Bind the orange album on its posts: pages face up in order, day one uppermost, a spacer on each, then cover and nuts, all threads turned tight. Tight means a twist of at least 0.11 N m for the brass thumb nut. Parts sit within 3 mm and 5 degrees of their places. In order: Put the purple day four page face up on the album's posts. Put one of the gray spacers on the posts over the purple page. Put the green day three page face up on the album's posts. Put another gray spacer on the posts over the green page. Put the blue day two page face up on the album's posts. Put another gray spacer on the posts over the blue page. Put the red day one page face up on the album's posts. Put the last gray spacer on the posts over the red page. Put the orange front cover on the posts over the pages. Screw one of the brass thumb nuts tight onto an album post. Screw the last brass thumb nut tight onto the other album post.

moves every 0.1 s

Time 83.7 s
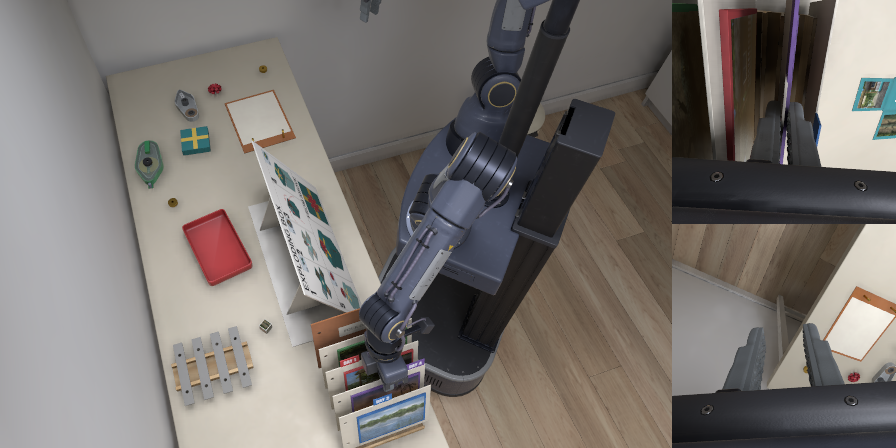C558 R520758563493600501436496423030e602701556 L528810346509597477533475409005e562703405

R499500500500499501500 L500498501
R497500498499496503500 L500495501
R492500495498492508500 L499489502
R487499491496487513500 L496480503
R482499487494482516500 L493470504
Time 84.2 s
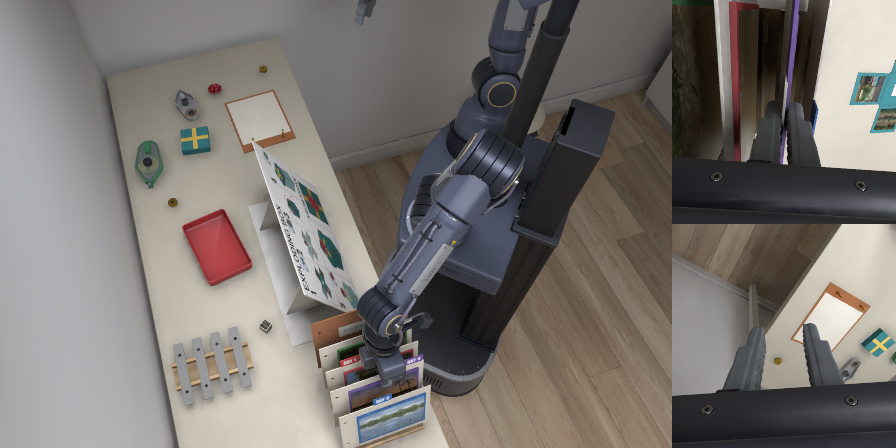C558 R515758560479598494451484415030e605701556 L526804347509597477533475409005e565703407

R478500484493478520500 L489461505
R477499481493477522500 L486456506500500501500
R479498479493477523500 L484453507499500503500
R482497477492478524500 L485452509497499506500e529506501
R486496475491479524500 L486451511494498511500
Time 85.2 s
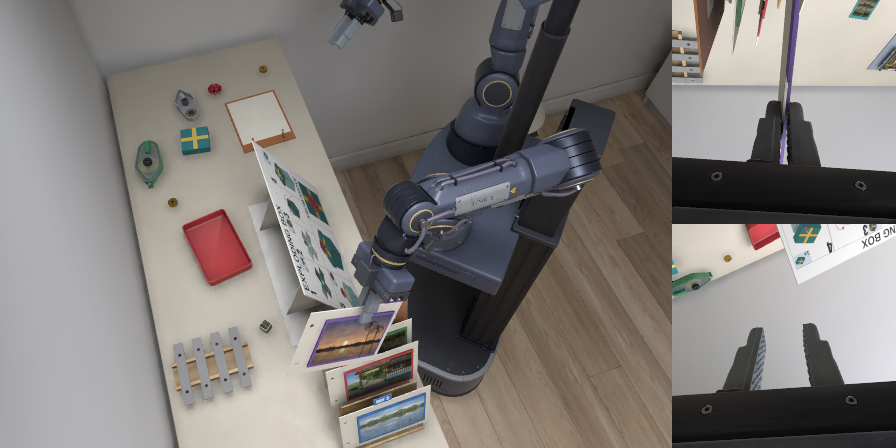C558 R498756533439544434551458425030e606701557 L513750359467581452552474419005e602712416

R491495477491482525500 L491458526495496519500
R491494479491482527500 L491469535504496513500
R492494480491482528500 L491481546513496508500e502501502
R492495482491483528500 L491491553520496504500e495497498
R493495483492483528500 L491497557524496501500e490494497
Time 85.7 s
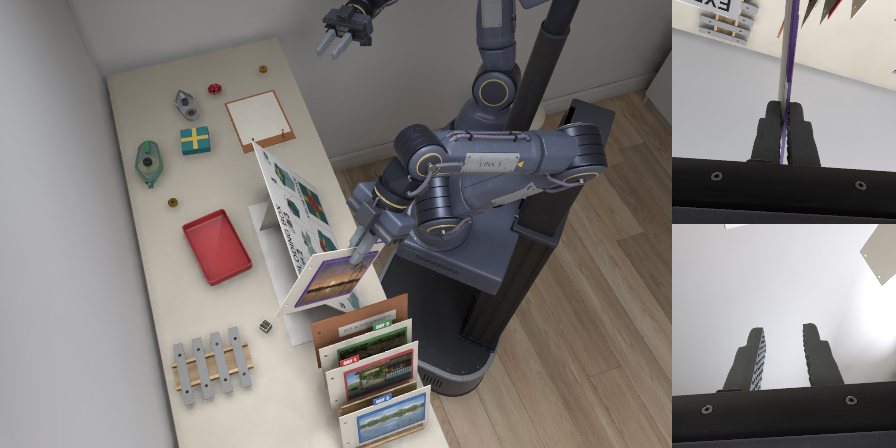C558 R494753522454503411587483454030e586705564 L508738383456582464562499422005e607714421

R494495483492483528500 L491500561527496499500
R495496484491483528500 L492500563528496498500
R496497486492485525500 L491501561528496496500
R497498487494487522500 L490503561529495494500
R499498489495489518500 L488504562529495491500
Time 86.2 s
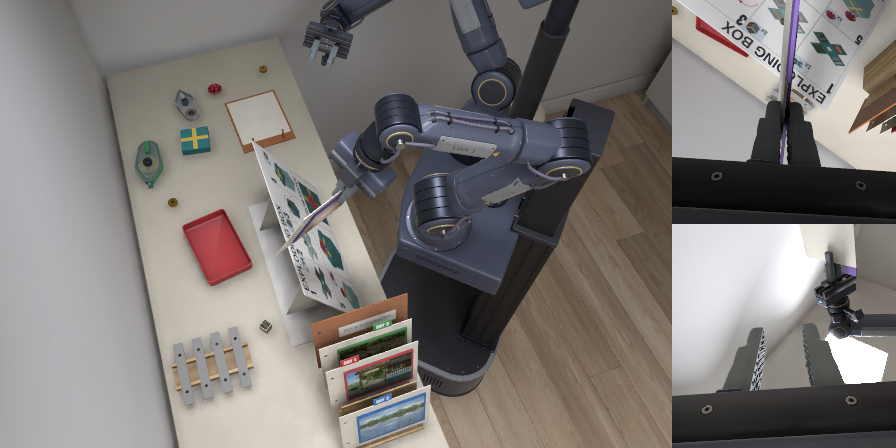C558 R491751514487475404595523481030e563718571 L502739417463593506570532437005e599709420

R500498493496493511500 L486506561529495488500
R500499497498497506500 L485508559530494486500
L484507560530494485500
L484506559530495485500
L484506558529494486500
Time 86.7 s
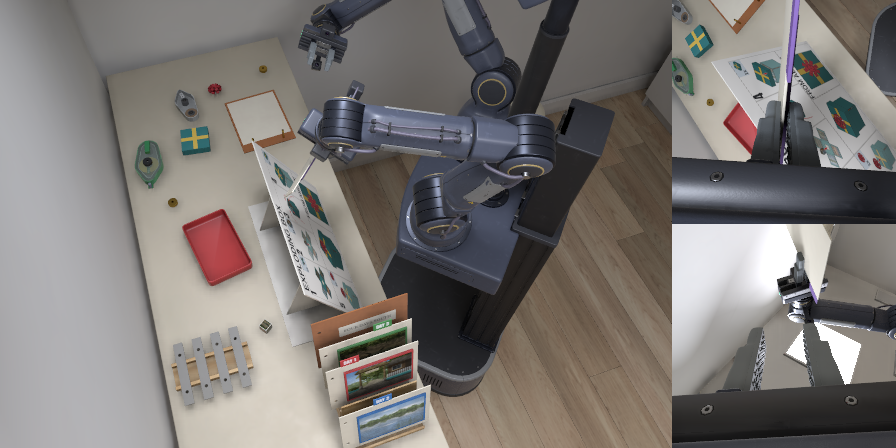C558 R490751513494471404594531485030e558722571 L493743450484584553586538465005e581703416

L484504554527494486500
L486503550525495487500
L489502537520496491500
L493501525514497494500
L497500512507498497500
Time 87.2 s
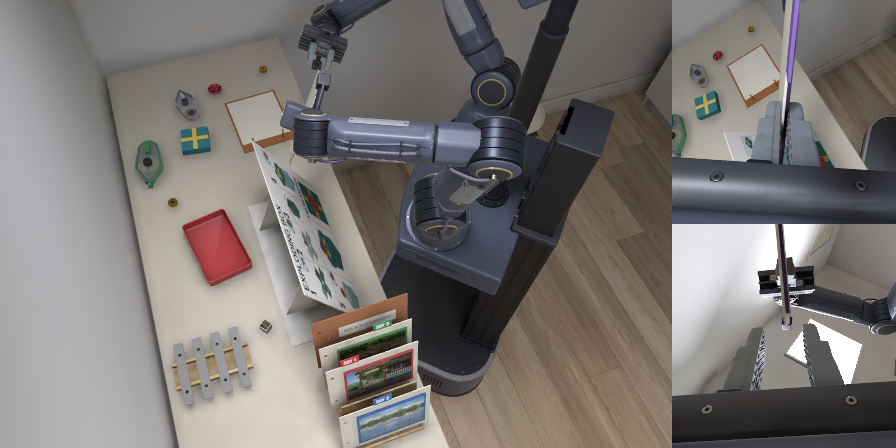C558 R490751513493471404594530485030e558722571 L486744471493562578594531484005e568701413

L499500504
L500500500501500500500
hold
hold
R502499497
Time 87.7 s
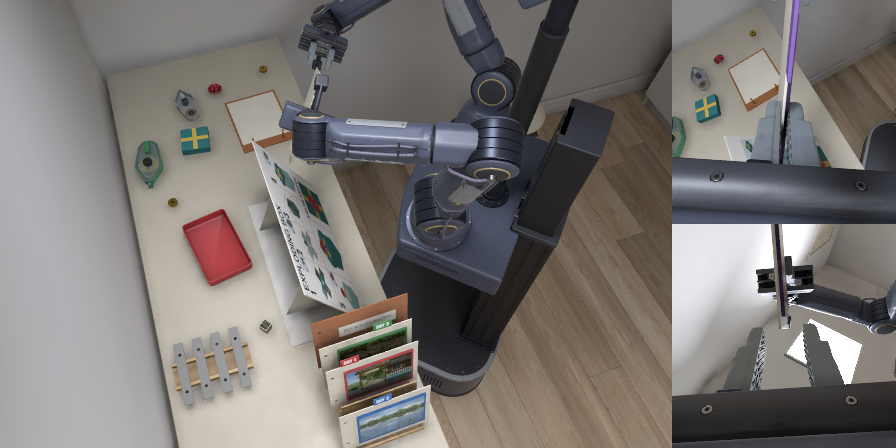C558 R490751513493472404594530485030e558722571 L486745471493561579594530485005e567701413

R503498494
R502496488500501501500
R501494482e499494491
R501493475500501501500
R500491471
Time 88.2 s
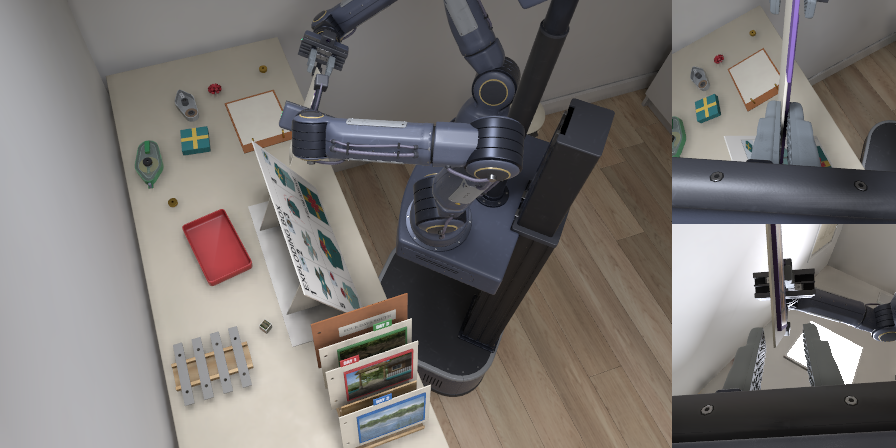C558 R491749503493471405593531483030e558719568 L486745471493561579594530485005e567701413

R499492475
R500493480
R500495487
R501497493
R501499497
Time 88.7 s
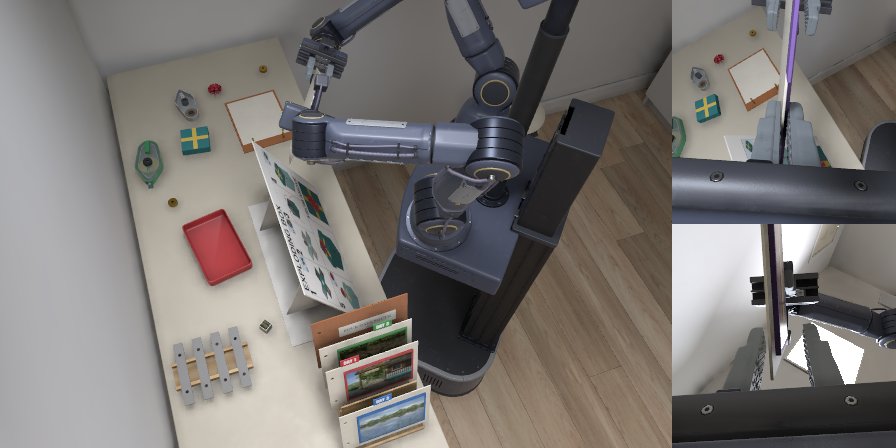C558 R490746495492471405593531483030e557718565 L486745471493561579594530485005e567701413

hold
hold
R502499501500500500470
hold
hold
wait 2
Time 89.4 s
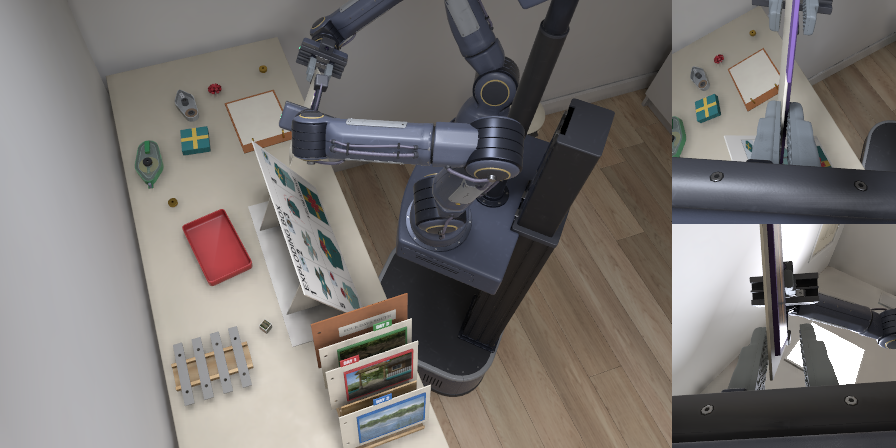C558 R490746495492471405593531483018e557718565 L486745471493561579594530485005e567701413

hold
hold
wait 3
L501499500501498500529
hold
hold
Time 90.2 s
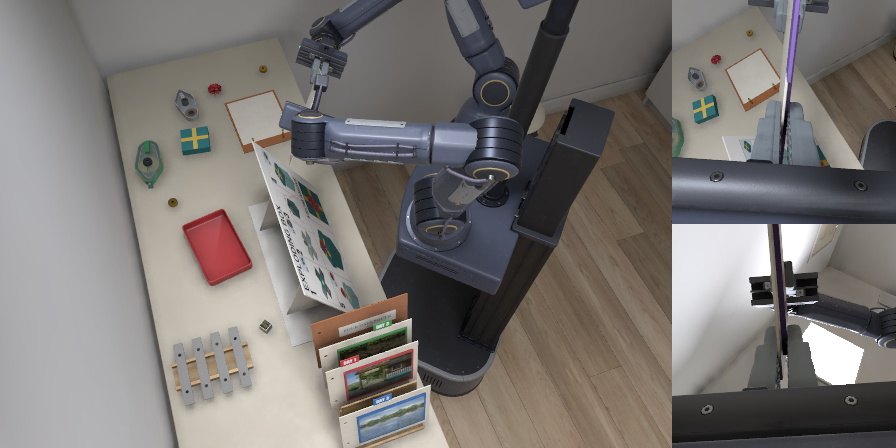C558 R490746495493472404594531484005e557718565 L486745471494561579594530484007e567701412

hold
R501499500
hold
L501498499
L502495495
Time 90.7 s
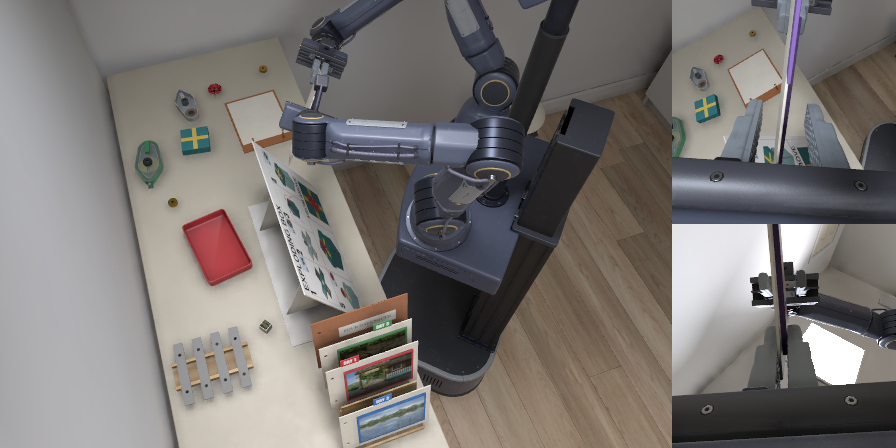C558 R490746495492471404593531483005e557718565 L486744471493561579594530485034e567701413

L503490488
L503485480500501501500
L501486473499503503500
L497493468498505507500
R499502504499500497500 L492505465496509513500
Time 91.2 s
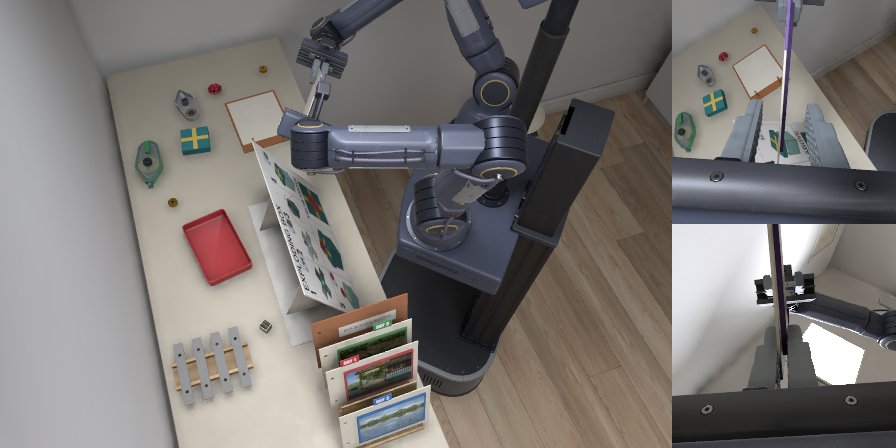C558 R490746495492471404593531483005e557718565 L486739459493562578592535481034e569701413

R496507510498500493500 L487518464494514519500
R492513520496500486500 L483529464493517523500
R487520529494501478500 L481534464492518526500
R483526537492501473500 L481537464491520525500
R481529542491501470500 L481538463489522522500
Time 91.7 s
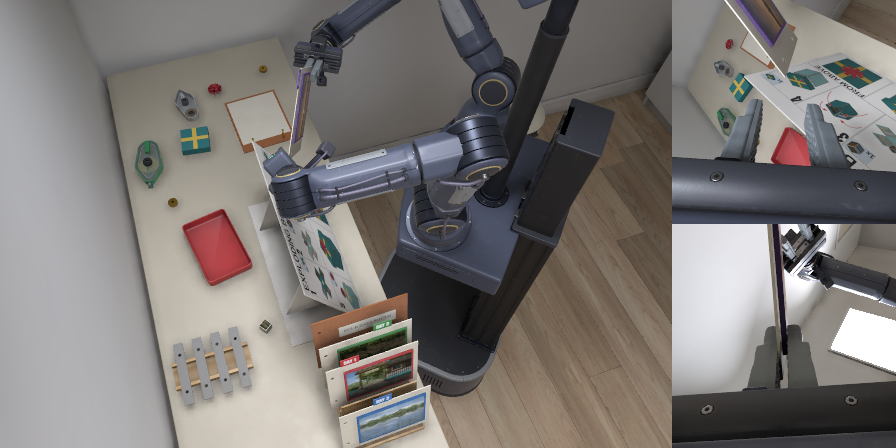C558 R484755508482467407598498481005e554724570 L476754438489568573559563450034e558700413

R480532543492501469500 L481539463486523518500
R479534543492502469500e491519511 L482541461483524515500
R479534540492503471500e490519509 L483541462481525512500
R478535539492504472500 L483540461480525510500
R477537539492505474500 L482540460480525510500
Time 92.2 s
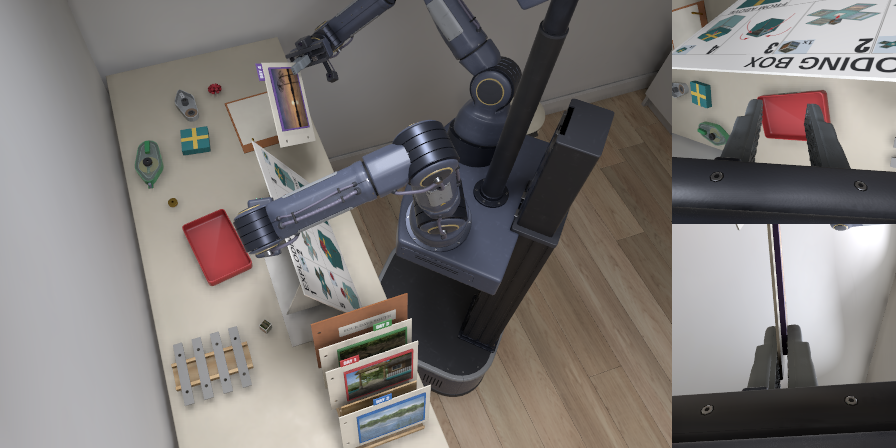C558 R471774531459471413580442482005e549734577 L465777417499586551511551415034e537704411

R476538539493506475500 L482541460480526510500
R476538539494506476500 L483541462481527508500
R477538539495506478500 L484540465482527506500
R478539541497507480500 L486540468483528503500
R479537541499507482500 L488539472484529500500
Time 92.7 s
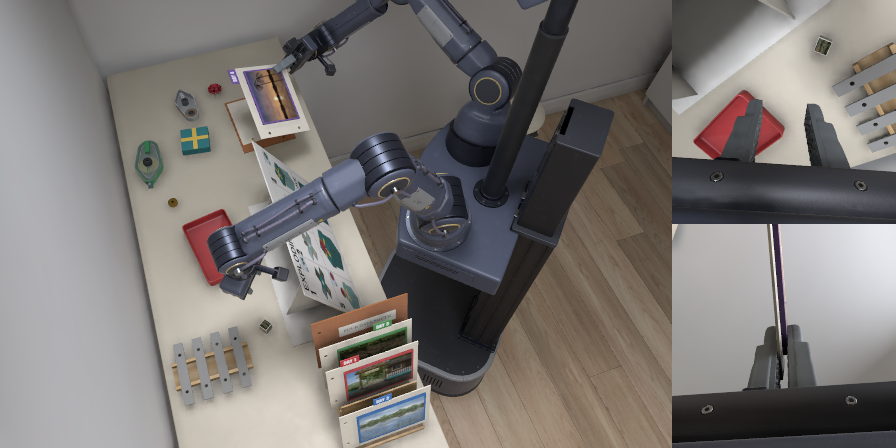C558 R457796553440485422545412482005e544748582 L456801396506598518459519411034e520711410

R479536541500506483500e489526502 L490539475485530498500
R479537542500506484500e488531502 L490540475485530497500
R481537538500506485500e489533502 L490539476485530497500
R484536534500506487500 L490538476486530497500
R488532525500504491500 L491534479487526497500
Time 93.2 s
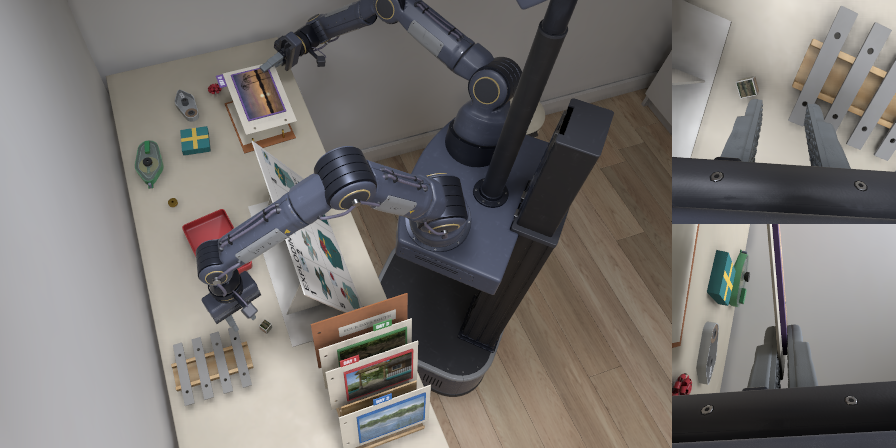C558 R446817574430505428515403479005e538765584 L450823382513598485417503445034e505722411

R493527516500503494500 L492528482489522497500
R497519508500502497500 L494519489492516498500
R500512503 L497510493496509500500
R501505500 L500503498498503500500
L501500499
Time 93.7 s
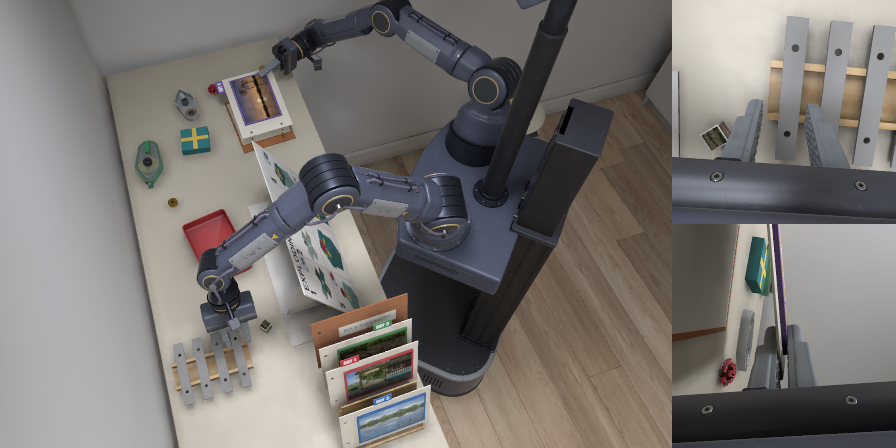C558 R443827579429509430509403478005e537774584 L446832376511595470405500468034e499727412

hold
R502499500
hold
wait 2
L502499501
R502498500
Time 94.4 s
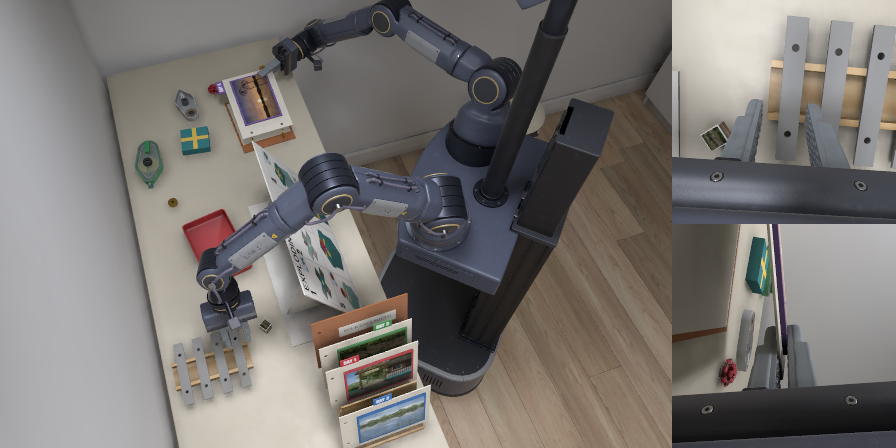C558 R444827579429509430509403478005e537774584 L446832376511595470405500467034e499727413

hold
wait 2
L500500500
L499503499
L498508498
L498513498500501501500
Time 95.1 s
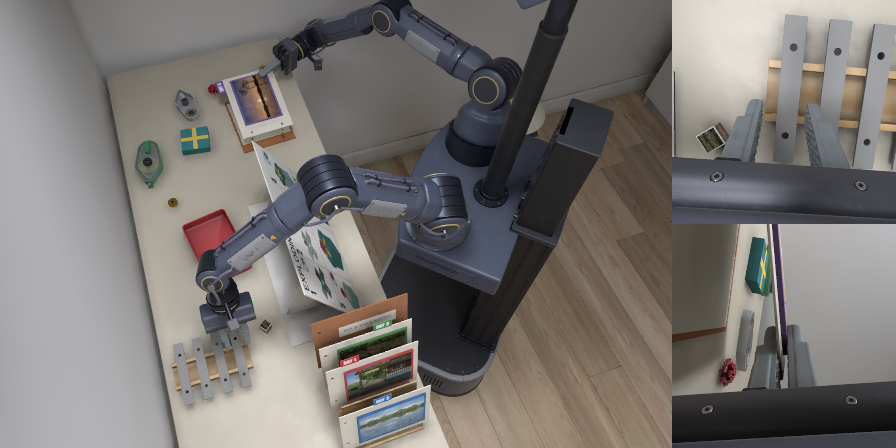C558 R444827579429509430509403478005e537774584 L446834376511595470406500467034e497729412

L499517497
L501518496
L501515496
L502511497
L502506498
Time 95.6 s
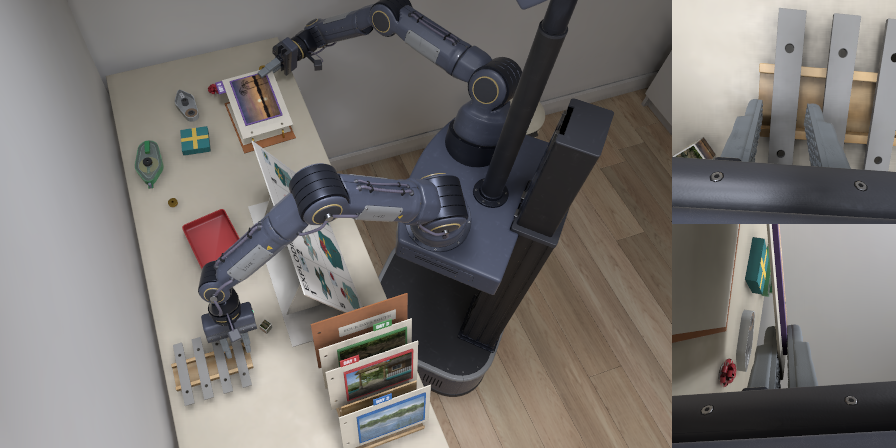C558 R444827579429509430509403478005e537774584 L445843374510595470405500468034e494734411

L502503499
L501501500
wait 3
L501499500500500500466
hold
hold
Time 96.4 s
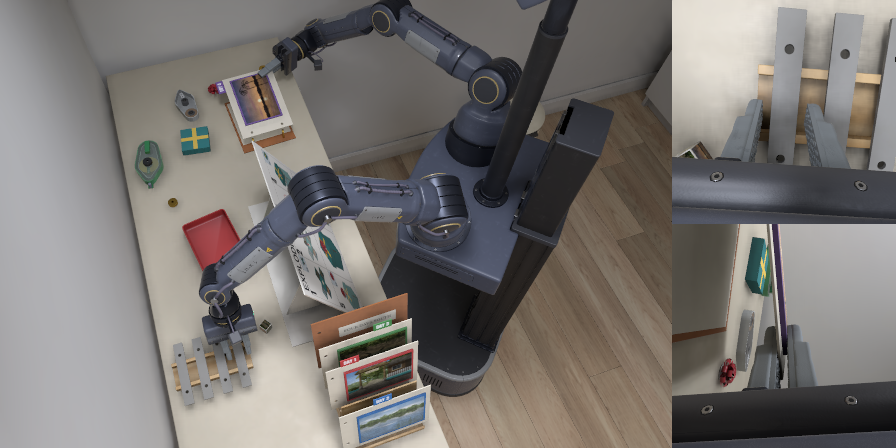C558 R444827579429509430509403478005e537774584 L445844374510595470405500468034e493735411

hold
hold
hold
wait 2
L502497500
L502493500
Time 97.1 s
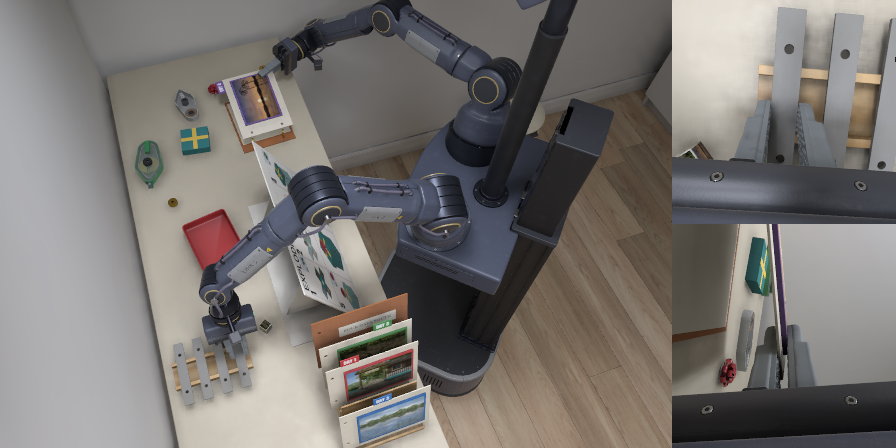C558 R444827579429509430509403478005e537774584 L445844374510595470405500468021e494734411

L501488501
L501483503
R501499500 L500480510501503498500
L499479520502506496500
L498483533503509495500
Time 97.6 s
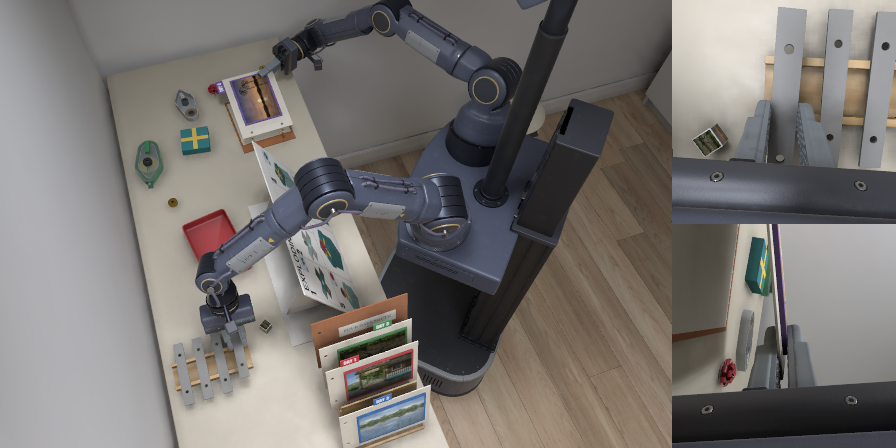C558 R444827579429509430509403478005e537774584 L445835378511595471404503472021e497729412

L497489545503513493500
L497494552503515491500
L496496557504517491500
L496496557504517491500
L497496555504516490500
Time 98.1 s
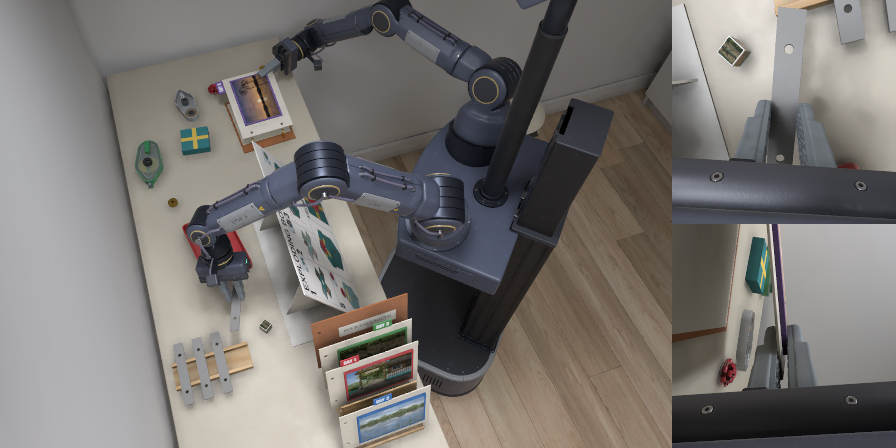C558 R444827579429509430509403478005e537774584 L442832407518594472402519502021e495728422

L497496555505516490500
L496496557505517491500
L496496557504517492500
L497496555504516493500
L498496556505515494500
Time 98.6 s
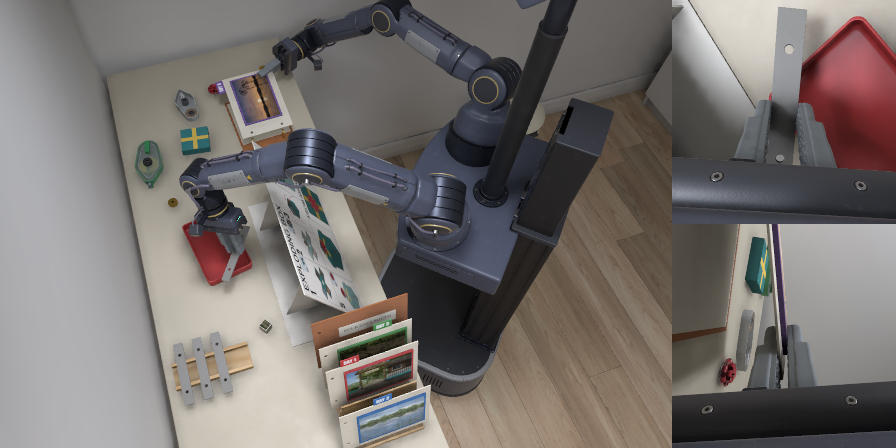C558 R444827579429509430509403478005e537774584 L440830437525593473412534533021e489733433

L500496557506515496500
L501496556506514499500
L501496557506514500500
L501496557506514500500
L502497556507514501500
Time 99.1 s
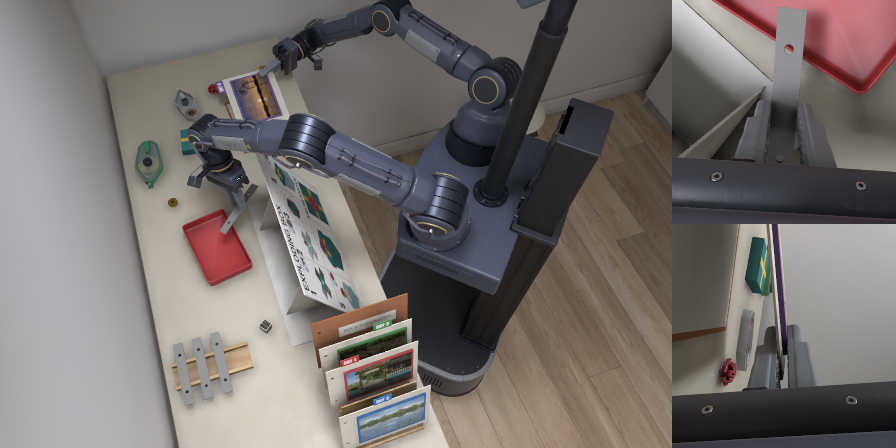C558 R444827579429509430509403478005e537774584 L439828469522595476426532560021e487737446

L506498555506514503500
L510499553505514505500
L516501550504514509500
L523503548504514512500
L527504546503514515500
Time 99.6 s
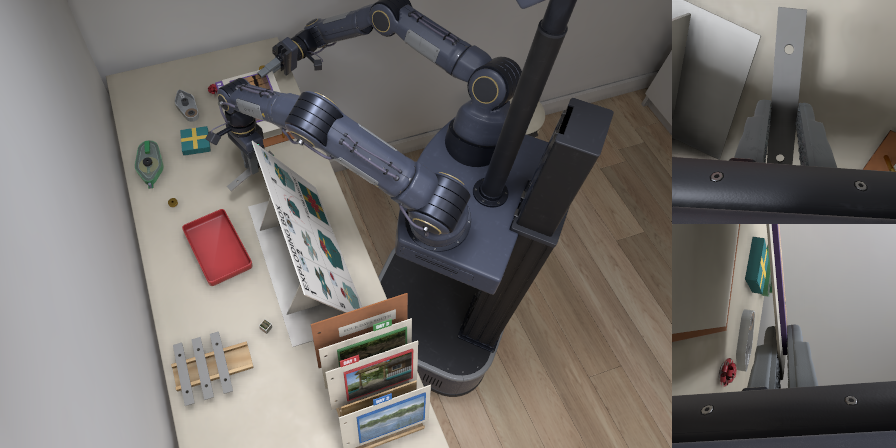C558 R444827579429509430509403478005e537774584 L446829499503598481443517580021e491734458

L528505544502514516500
L528505542502513515500
L525503536502511513500
L520502528502509510500
L512501517502506506500
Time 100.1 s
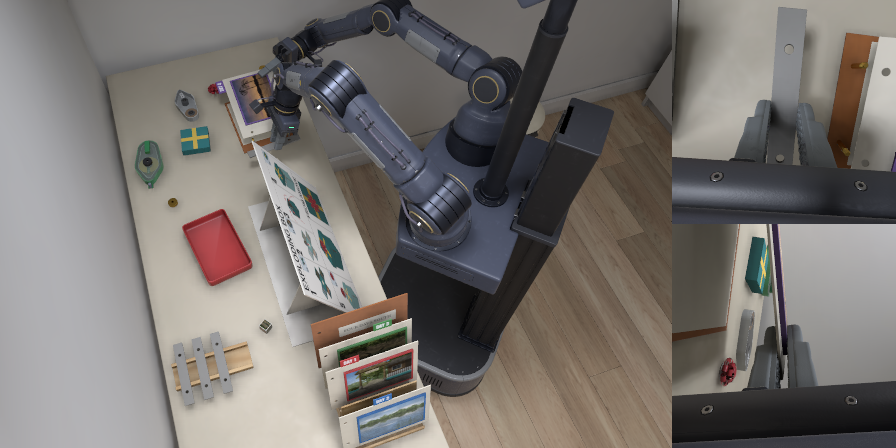C558 R444827579429509430509403478005e537774584 L460831520474596487460502592021e502727471

L506501508501503503500
L503500502
hold
hold
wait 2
L500500498
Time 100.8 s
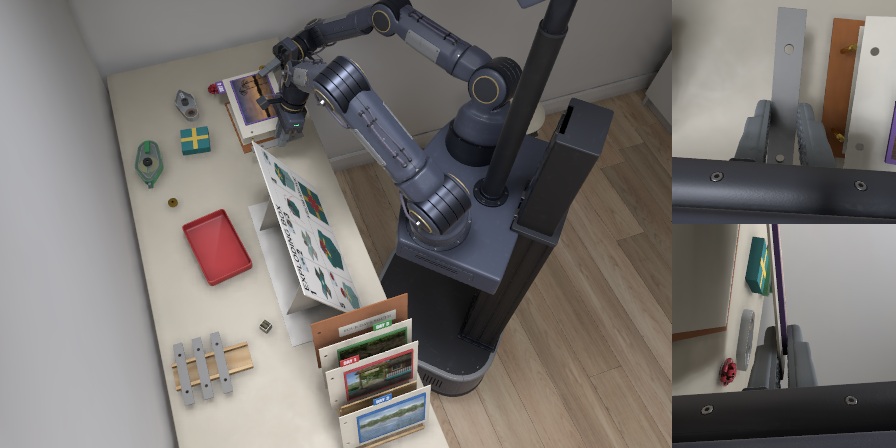C558 R444827579429509430509403478005e537774584 L461831523471595488462500593021e504727473

L499500498500500501500
hold
hold
R501498496
R501498493
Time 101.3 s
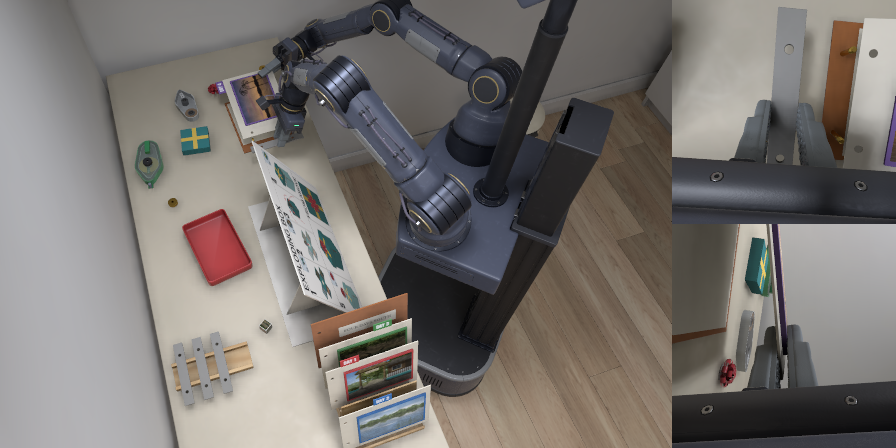C558 R444827578429509430509403478005e537774584 L461832522470595488462500593021e504727473

R501497490500499500500
R502497489
R502497492
R501499496
hold
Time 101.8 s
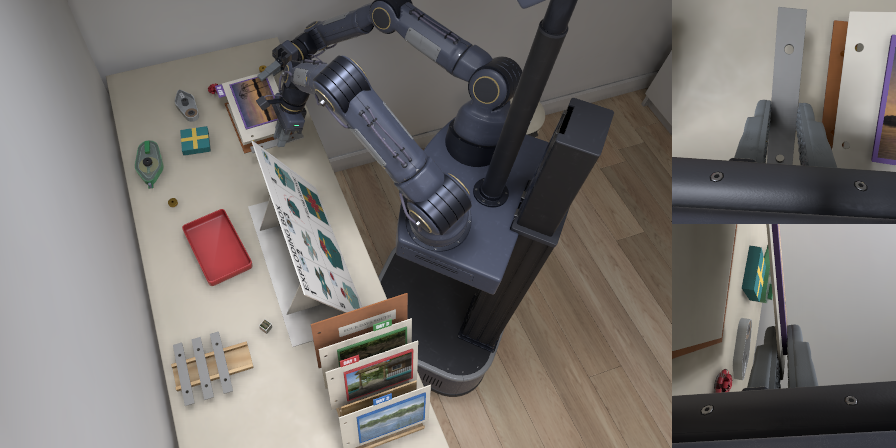C558 R444826575429509430509403478005e537771583 L461831522470595488462500593021e504727473

R501502498
R501505499501500501500
R501508499
R501509498503500501500
R502509497505500502500
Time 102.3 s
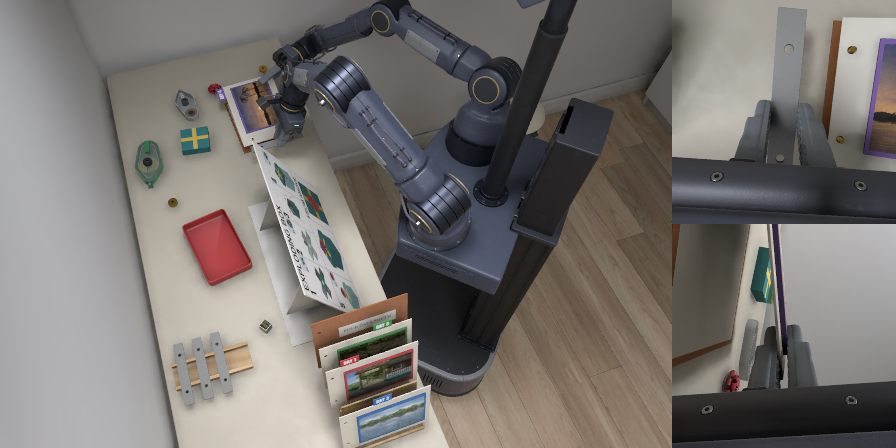C558 R444830575429511430511404475005e537773583 L461831522470595488462500593021e504727473

R502508496505500502500
R502505497503500501500
hold
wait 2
R501499499500500501500
R501499499500500501540
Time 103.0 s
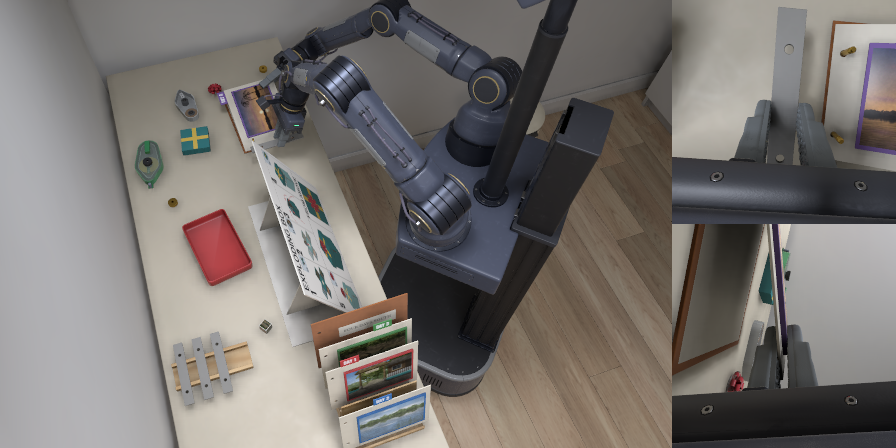C558 R444833574429512431512405471005e536774583 L461831522470595488462500593021e504727473

R500499499500500500540
R500498499500500500540
R501498499500500500540
R501499499500500500540
R501499499500500500540
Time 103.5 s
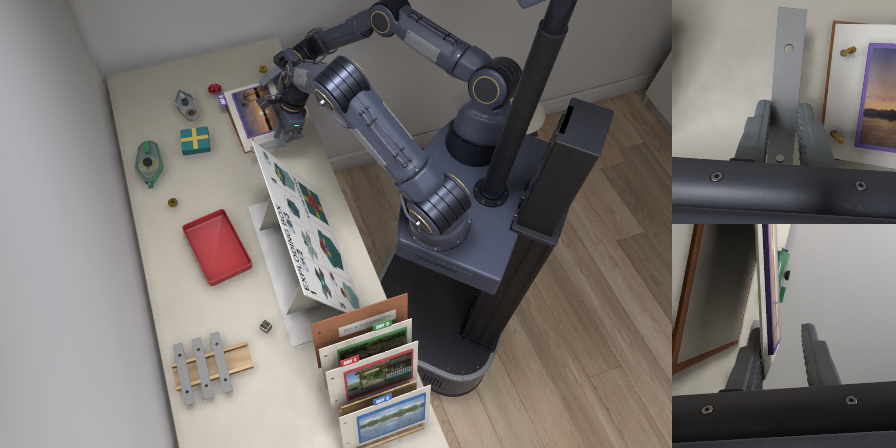C558 R444833574429512431512405471035e536774583 L461831522470595488462500593021e504727473

R501499499500500500540
R501499499500500500539
hold
hold
hold
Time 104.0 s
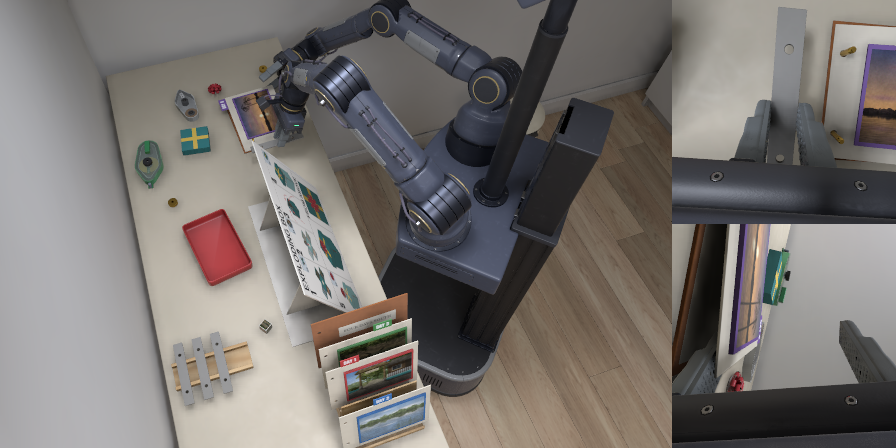C558 R444833574429512430512405471089e536774583 L461831522470595488462500593021e504727473

R500498501
R499498504
R497499508
R495498512
R494494515
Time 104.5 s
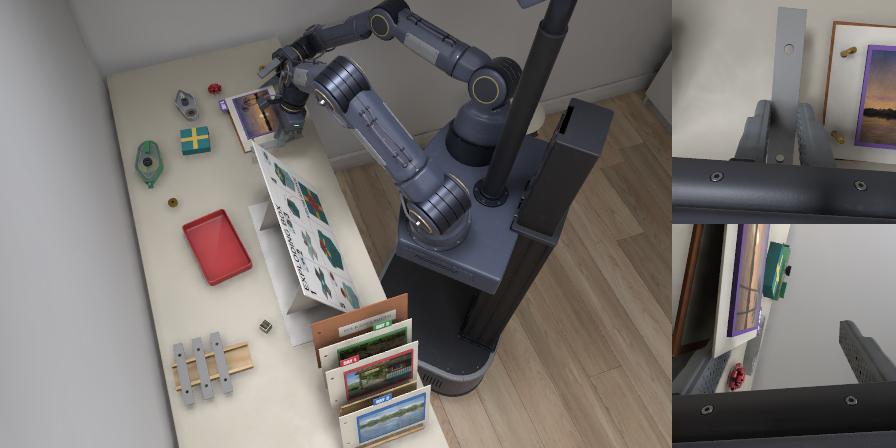C558 R443832578429512430512405471089e536778584 L461831522470595488462500593021e504727473

R495489514
R496484512
R497482509
R499484504
R500488501
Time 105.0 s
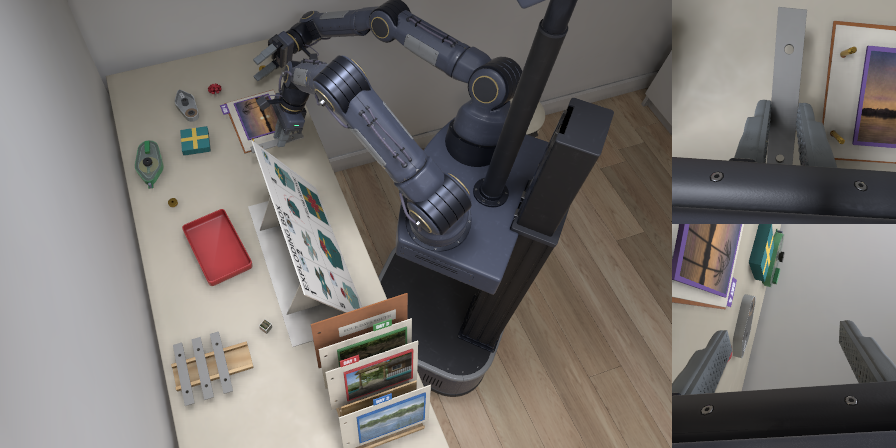C558 R440825584429512430512405471089e537779584 L461831522470595488462500593021e504727473

R500493499
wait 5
R501499498
hold
hold
hold
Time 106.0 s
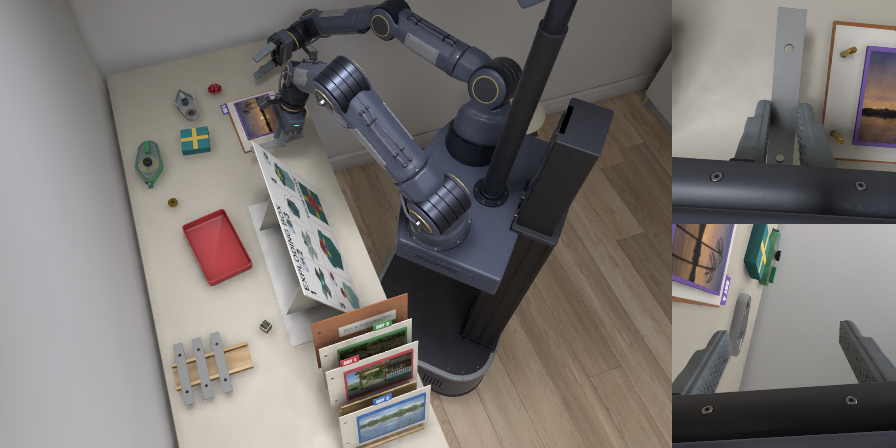C558 R440824584429512430512405471089e537777584 L461831522470595488462500593021e504727473

L499500502
L496502506
L493505513
L490506518
L488507520500499501500
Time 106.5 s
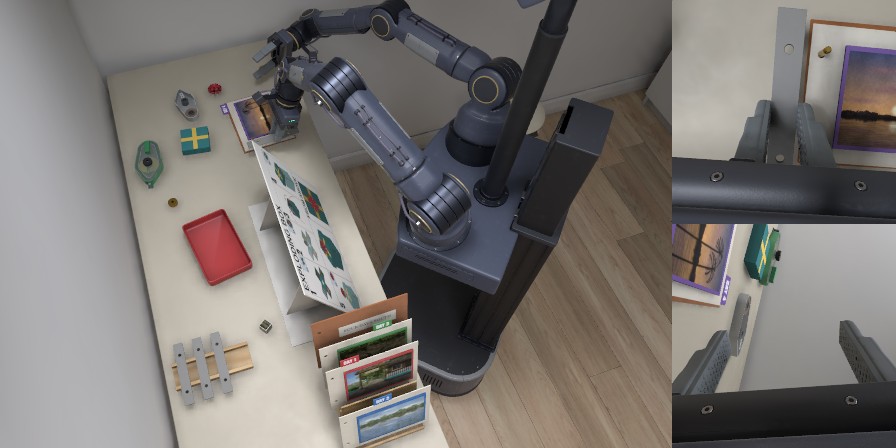C558 R440824584429512430512405471089e537777584 L457834529471595488462500593021e502732477

L488507520
L491505516500500501500
L494502510
L497501505
L500502501
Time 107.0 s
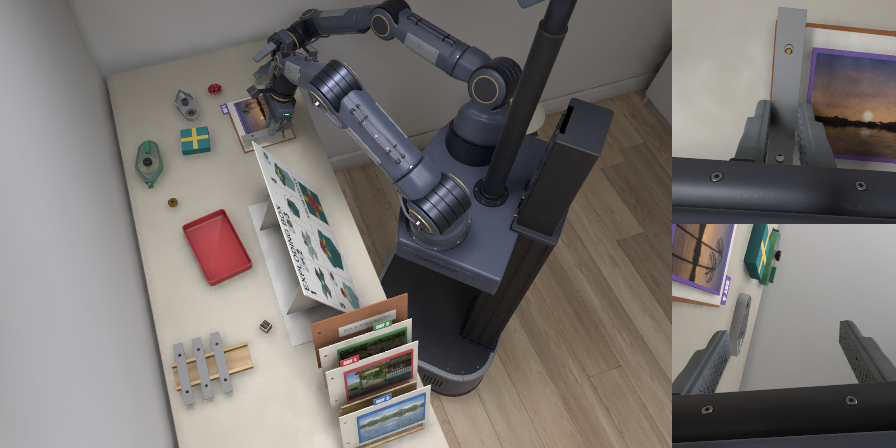C558 R440824584429512430512405471089e537777584 L453836536470594487462500592021e501739483

L501504499
L500506498
L500508498
L501509499
L501507499
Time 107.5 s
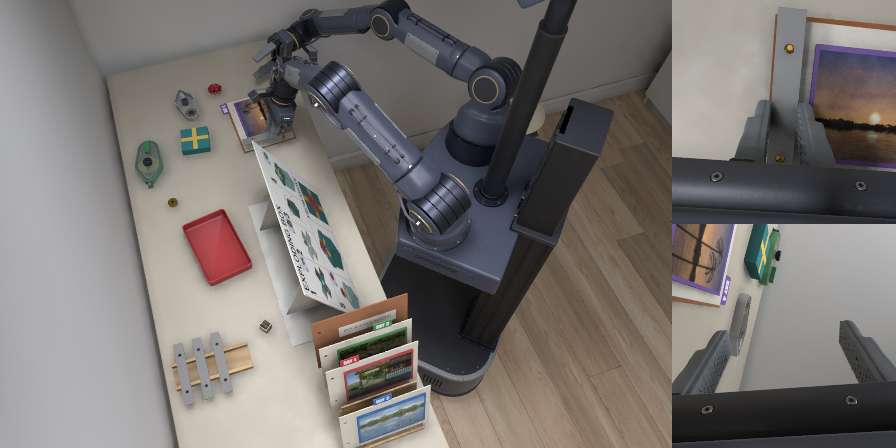C558 R440824584429512430512405471089e537777584 L453841536470594487462500592021e500741484

L500504499
hold
hold
hold
L501501499
L501504499
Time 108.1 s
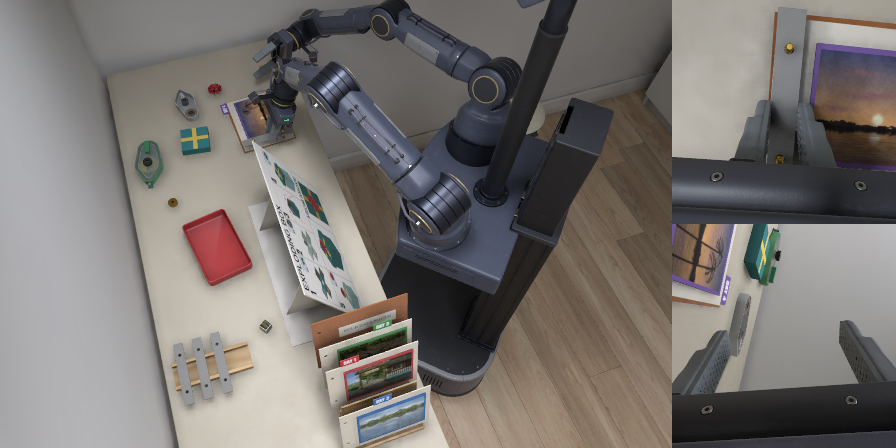C558 R440824584429512430512405471089e537777584 L453842536470594488462500592021e500742485

L501507498
L500509498
L501508499
L501506499
hold
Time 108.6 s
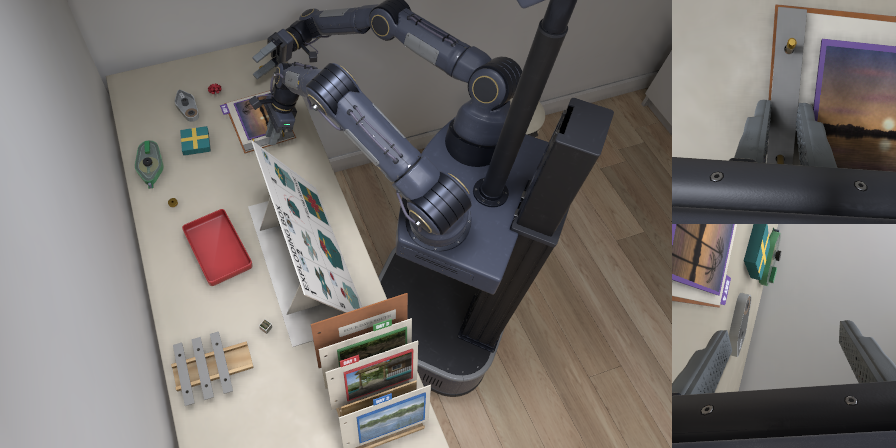C558 R440824584429512430512405471089e537777584 L453846536470594487462500592021e499744486

hold
hold
R501499498500500500460 L500499499500500500510
R501499498500500500460 L500499499500500500505
R501499499500500500460
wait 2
R501498498500500501460 L501499499
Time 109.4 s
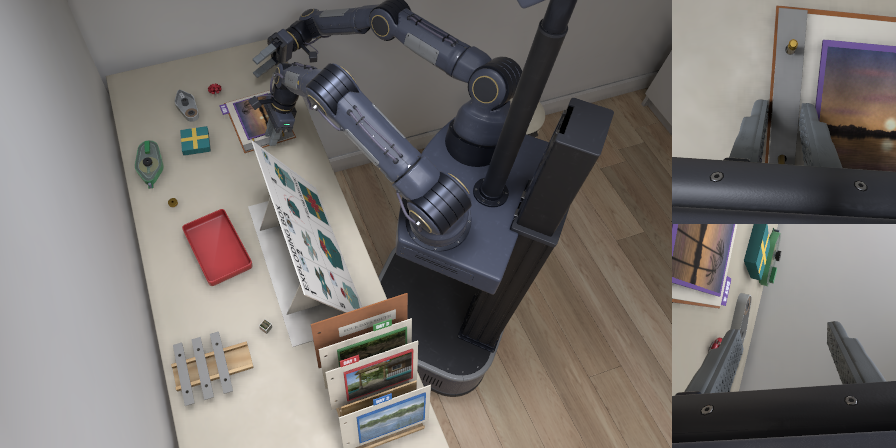C558 R440824584429512430512405471062e537778584 L453846536470594487462500592026e499744486

R501498498500500501469
hold
R501499499
hold
hold
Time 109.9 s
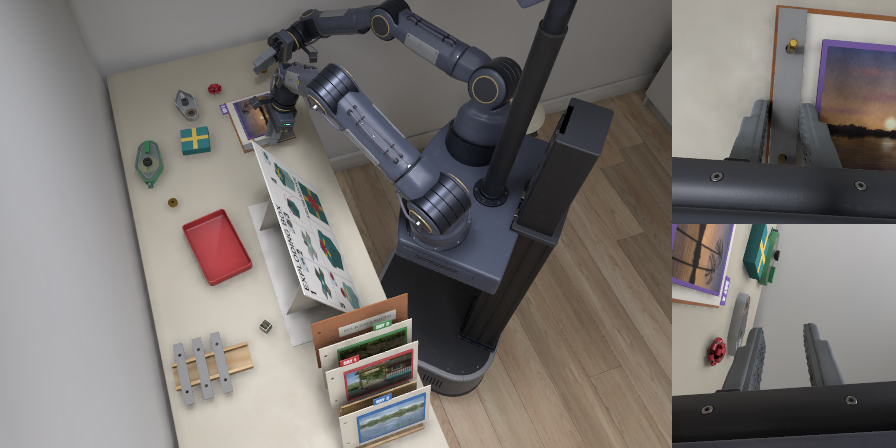C558 R440824584429512430513405471031e537778584 L453846536470594487462500592026e499744486

hold
L501497499
L501493499
L501486499
L501477497501499500500
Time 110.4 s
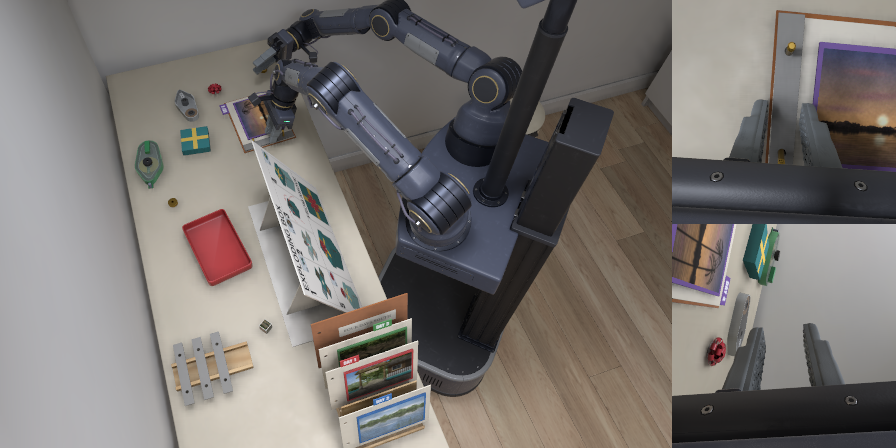C558 R440824584429512430513405471031e537778584 L453842536470594488461500592026e500743485

L503470492503496499500
L507466484507491498500
L511465474511485496500
L515465465515480494500
L518467459518476492500
